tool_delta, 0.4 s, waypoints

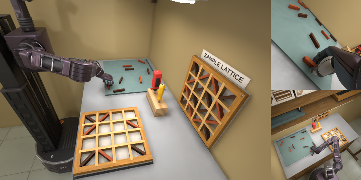R -168 589 810, 0 100 0, 95 0 32, 8, tips 13 28 104, 20 50 105, 5 49 105, -8 34 52, -17 33 48. Base. Camera 614, 3 61 79, 100 -5 0

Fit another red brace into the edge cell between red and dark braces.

R500500493500500500492t501508498i500497500m500497499r500500498l500500498 B500500499
